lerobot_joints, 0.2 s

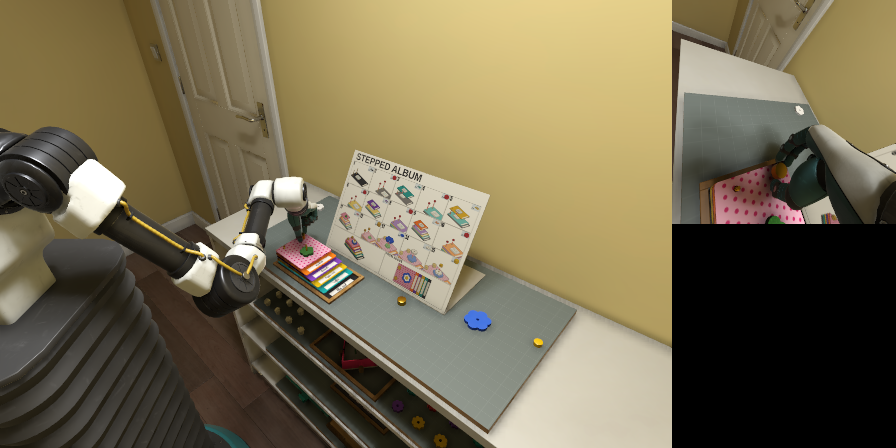R joints 6 33 95 34 -63 -2, 475 -410 886, 0 -1 -100, 100 7 -1, 26, tips 15 27 124, 23 68 126, 6 67 125, -10 40 66, -21 39 60. Torso joints 440. Base. Camera -468 -675 1558, 82 14 -56, 11 -99 -8
{"j1.pos": 5.5, "j2.pos": 33.2, "j3.pos": 94.8, "j4.pos": 34.0, "j5.pos": -62.7, "j6.pos": -2.0, "grip.pos": 27, "thumb_x.pos": 15.1, "thumb_y.pos": 26.6, "thumb_z.pos": 124.2, "index_x.pos": 23.4, "index_y.pos": 67.5, "index_z.pos": 125.5, "middle_x.pos": 6.2, "middle_y.pos": 67.2, "middle_z.pos": 125.1, "ring_x.pos": -9.5, "ring_y.pos": 40.0, "ring_z.pos": 65.8, "little_x.pos": -21.4, "little_y.pos": 38.7, "little_z.pos": 59.6, "t1.pos": 439.6, "forward.pos": 0.0, "left.pos": 0.0, "turn_left.pos": 0.0}

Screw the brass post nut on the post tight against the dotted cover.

{"j1.pos": 10.0, "j2.pos": 38.0, "j3.pos": 88.5, "j4.pos": 55.3, "j5.pos": -66.1, "j6.pos": -30.1, "grip.pos": 27, "thumb_x.pos": 14.8, "thumb_y.pos": 26.4, "thumb_z.pos": 124.4, "index_x.pos": 24.0, "index_y.pos": 67.6, "index_z.pos": 125.2, "middle_x.pos": 6.2, "middle_y.pos": 67.5, "middle_z.pos": 125.1, "ring_x.pos": -9.6, "ring_y.pos": 40.0, "ring_z.pos": 66.1, "little_x.pos": -21.3, "little_y.pos": 38.7, "little_z.pos": 59.7, "t1.pos": 439.5, "forward.pos": 0.1, "left.pos": 0.1, "turn_left.pos": 0.0}
